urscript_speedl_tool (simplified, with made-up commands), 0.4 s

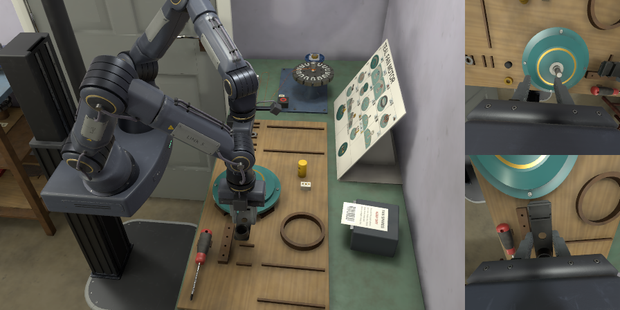R -25 856 724, 0 100 0, 99 0 -15, 37. L -15 803 930, 0 100 0, -15 0 -99, 45. Base. Camera 958, -4 66 75, 100 6 0

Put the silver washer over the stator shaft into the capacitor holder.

right: speedl(in_tool([0.203, -0.021, -0.107, -0.01, 0.00, -0.02]), a=5)
right: rq_move(255)
left: speedl(in_tool([-0.012, -0.237, 0.066, 0.00, 0.00, 0.00]), a=5)
left: rq_move(152)
set_base([0.000, 0.000, 0.000])
